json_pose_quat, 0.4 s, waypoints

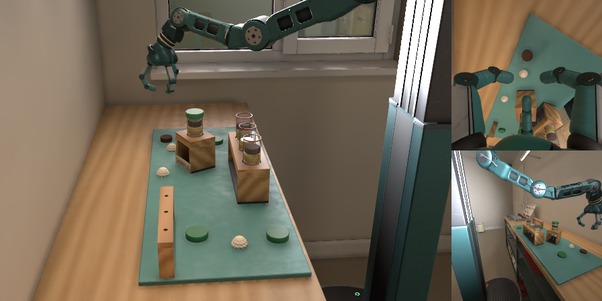R 615 -329 190, 0 0 -100, -100 9 0, 49, tips 0 -33 137, 28 16 137, -28 16 137. Base. Camera 599 1333 703, -10 -91 -40, -99 11 0
{"arm": {"position": [0.615, -0.329, 0.190], "rotation": [0.003, -0.675, 0.738, 0.000], "gripper": 0.049, "thumb": [0.000, -0.033, 0.137], "index": [0.028, 0.016, 0.137], "middle": [-0.028, 0.016, 0.137]}, "base": [0.000, 0.000, 0.000]}

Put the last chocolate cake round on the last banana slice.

{"arm": {"position": [0.615, -0.329, 0.089], "thumb": [0.000, -0.033, 0.138], "index": [0.028, 0.017, 0.137], "middle": [-0.029, 0.016, 0.137]}}
